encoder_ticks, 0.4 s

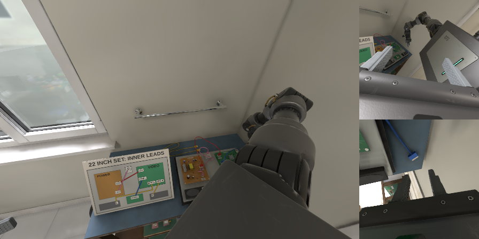R joints -25 93 -42 79 -58 7 101, 18 -739 114, -56 -3 -83, -28 -93 22, 40. L joints 40 52 -15 140 -44 37 -66, 309 128 534, -26 -96 -7, -90 21 38, 110. Torso joints 856. Base. Head -46 38. Camera 111 -62 785, 55 -57 -61, -72 -70 0
1763,3102,1574,2944,1385,2128,3197,40,2506,2641,1873,3646,1553,2474,1295,110,856,0,0,2048,1528,2479

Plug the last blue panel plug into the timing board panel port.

2014,2917,1490,2520,1141,2210,2831,40,2506,2641,1872,3643,1552,2475,1292,110,856,0,0,2048,1528,2479
